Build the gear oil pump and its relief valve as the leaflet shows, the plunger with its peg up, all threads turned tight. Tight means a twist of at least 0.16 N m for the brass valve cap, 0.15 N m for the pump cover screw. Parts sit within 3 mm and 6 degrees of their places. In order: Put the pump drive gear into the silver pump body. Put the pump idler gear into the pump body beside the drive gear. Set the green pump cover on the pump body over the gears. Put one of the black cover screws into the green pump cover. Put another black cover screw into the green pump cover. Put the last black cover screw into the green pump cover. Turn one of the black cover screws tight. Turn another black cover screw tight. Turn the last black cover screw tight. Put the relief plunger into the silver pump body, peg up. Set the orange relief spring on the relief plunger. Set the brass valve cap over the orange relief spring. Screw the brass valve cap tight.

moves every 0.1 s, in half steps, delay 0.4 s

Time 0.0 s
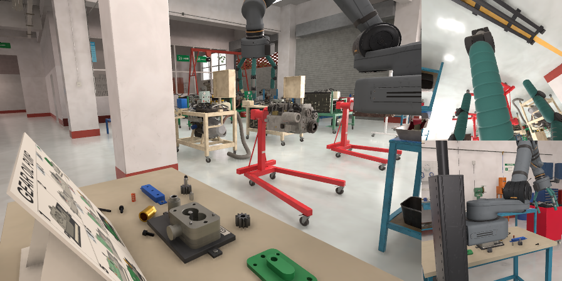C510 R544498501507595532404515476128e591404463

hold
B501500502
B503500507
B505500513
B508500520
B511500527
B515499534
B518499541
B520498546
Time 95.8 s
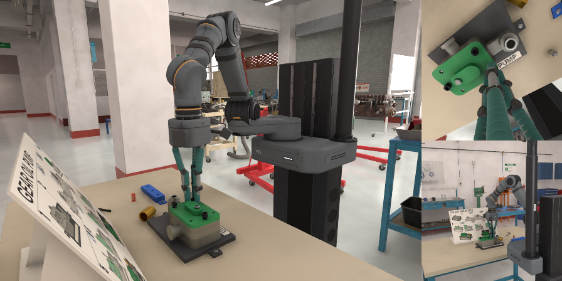C510 R488561400501600500430501571012e510454443

hold
hold
R500500500500498500500
hold
R500500500500500500510
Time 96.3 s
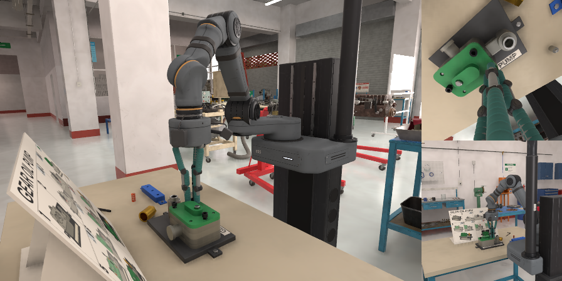C510 R488561400500600500433500574012e510454443

R500500500500500500508
hold
hold
hold
R500502500500496500500
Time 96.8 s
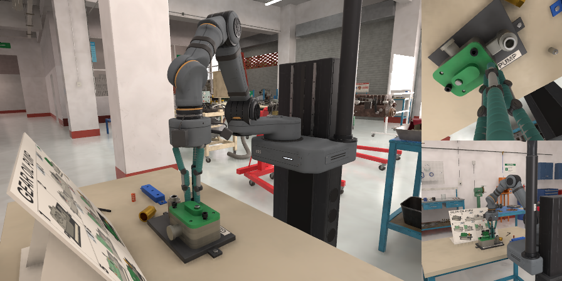C510 R488561400500600500432500574015e510454443

R500504500500490500500
R500504500500488500500
R500506500500488500500
hold
hold
hold
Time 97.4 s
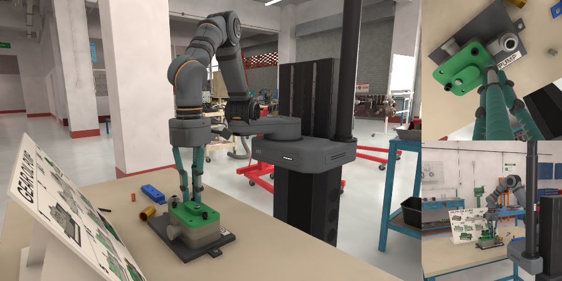C510 R488561400500600500430500571020e510454443

R501506502502500499490
R501506502502500499490
R501506502502500499480
hold
hold
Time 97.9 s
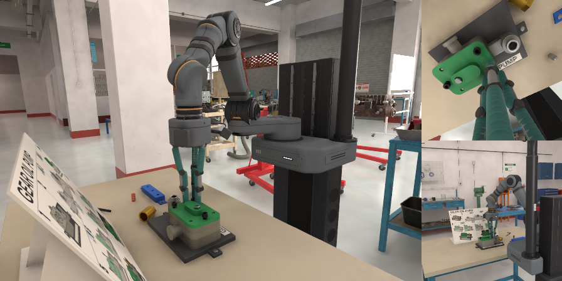C510 R488561400500600499426500567020e510454444

R500504500
R498504504
R495504516500500500500
R494504525
R493504528
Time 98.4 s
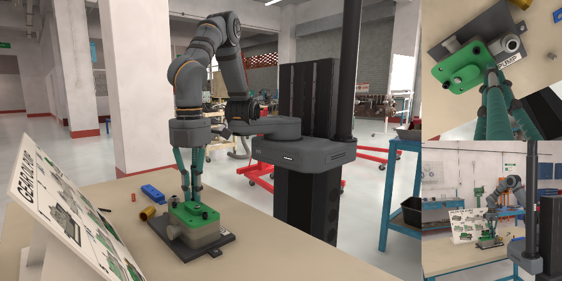C510 R488562400500600500426500567012e510454443

R494504525504506499500
R494504525506516501500
R494504525506526501500
R494504525504530499500
R494504525504530499500
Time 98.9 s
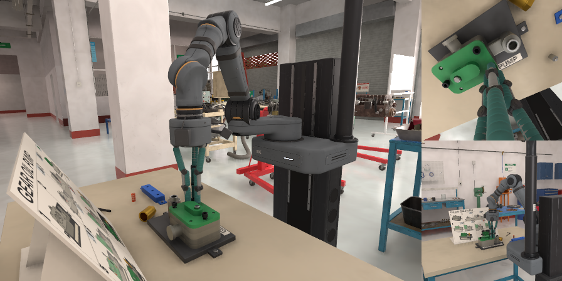C510 R488562400500600497426502567012e510453445

R492504526504532499500
R492504526506532501500
R492504526506532501500
R492504526504528499500
R492504526504520499500
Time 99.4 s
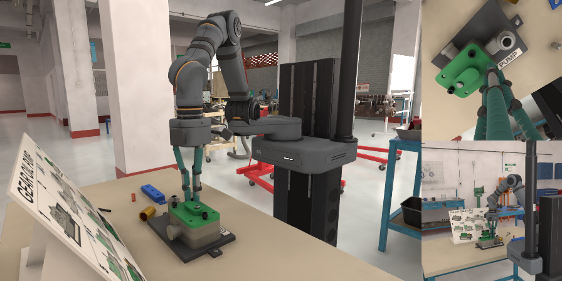C510 R488562400500600497441502581012e511453445

R494504522
R496502511
R498500501506502501500
R500500500506500501500
R498500501
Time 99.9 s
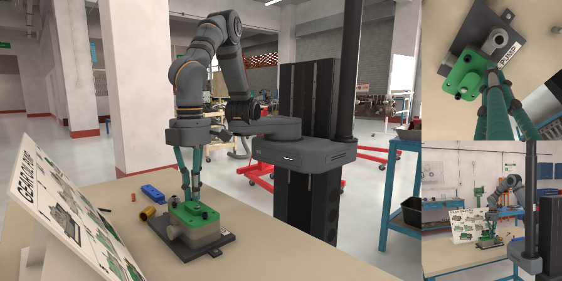C510 R488562400500600497459503591012e511453445

hold
hold
R498500501500500500510
R498500501500500500508
hold
hold
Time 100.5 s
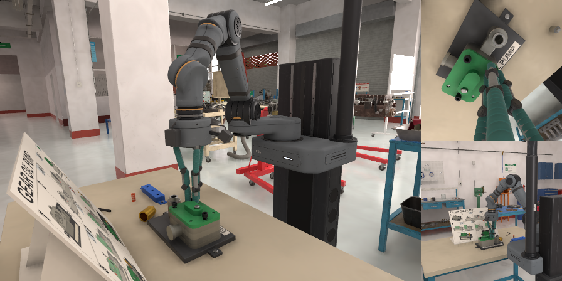C510 R488562400500600500460500592012e511453443

R500498497
R502486499
R504474495
R513466480500496500500
R527464460500490500500
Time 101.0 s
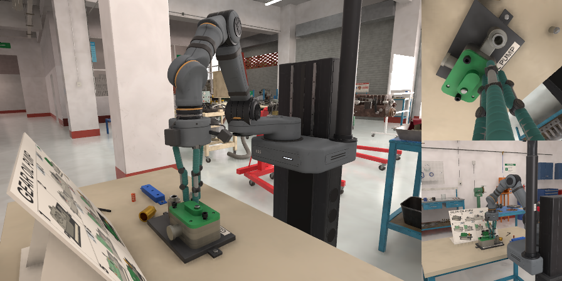C510 R488561401500600500460500592020e511453443

R542468436500484500500
R553478420500482500480
R557494417500480500500
R552512423500482500500
R535534446500488500500
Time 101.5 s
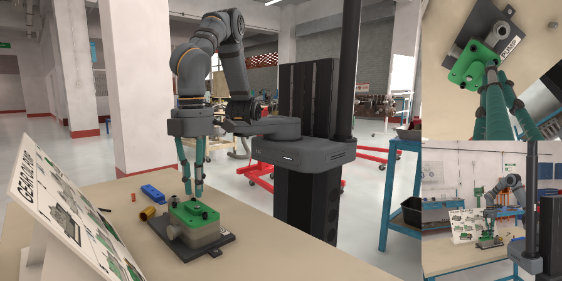C510 R491554396500600499457500590020e514452443

R518546471500492500500
R507540490
R498528501
R482514513
R468504517
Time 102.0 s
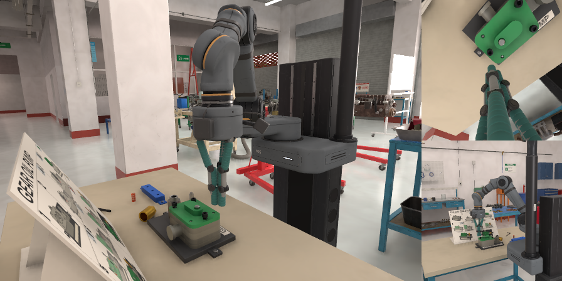C510 R504555377500600500443499582002e520456428

R462498503
R459498486
R442500476
R439502476
R471500474
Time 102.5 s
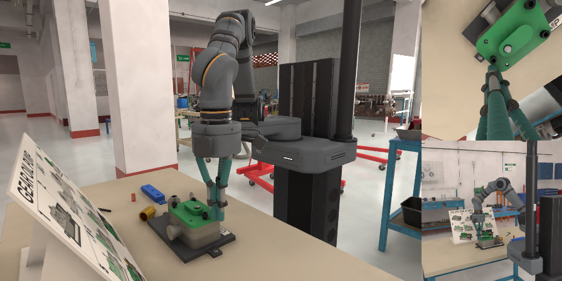C510 R503562377500600500441500581002e517458426

R516500481
R564500509
R573500537
R528498544
R482498529
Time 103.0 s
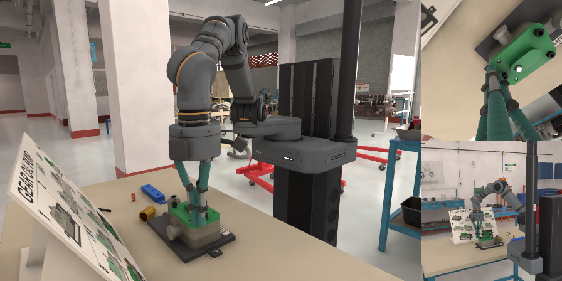C510 R493562371501600500442500581002e513463421

R461502502
R459502486
R442502476
R442502479
R468502471
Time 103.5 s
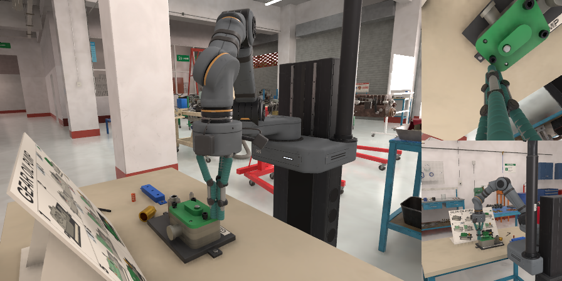C510 R502561377499600499441500581002e518458426

R511502482
R562498509
R573498537
R528498544
R480500527
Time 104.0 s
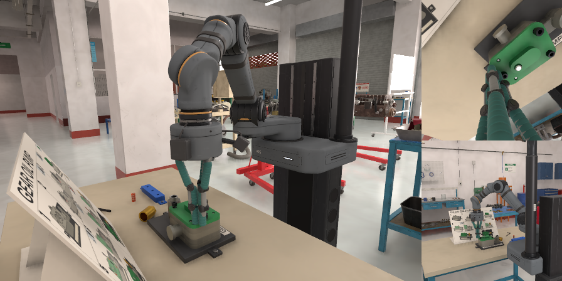C510 R493562371501600500442500581002e513463421

R461502502
R458502484
R442502476
R438502477
R470500473
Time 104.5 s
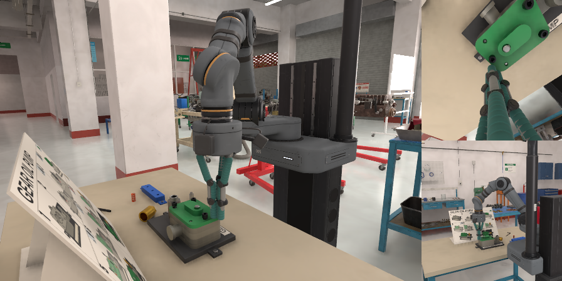C510 R502561377499600499441500581002e518458426

R513500480e508510491
R562498509e530484517
R570500540
R528498544
R482500526
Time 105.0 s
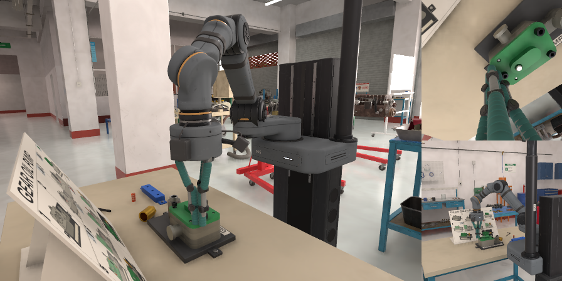C510 R493562372500600500442500581002e513463421

R461502502
R458502484
R442502476
R440502477
R468502471
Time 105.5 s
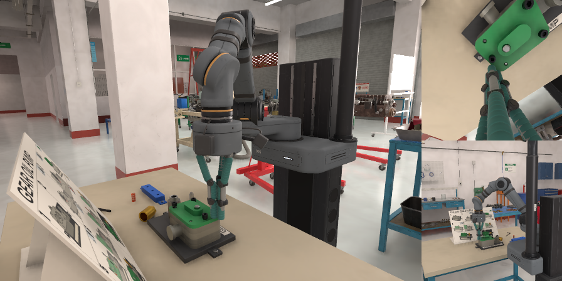C510 R502561378499600499441500581002e517458427

R501500474
R514498479
R507500490
hold
hold
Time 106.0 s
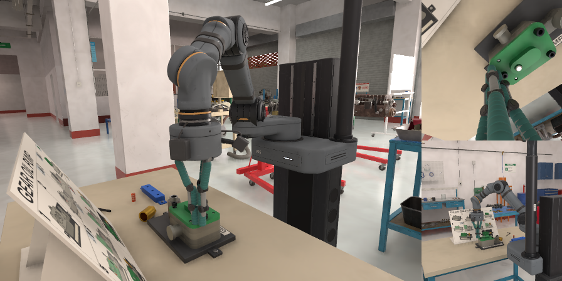C510 R493562371501600500442500581002e513463421

hold
R538500527
R566500551
R539496551
R492498533
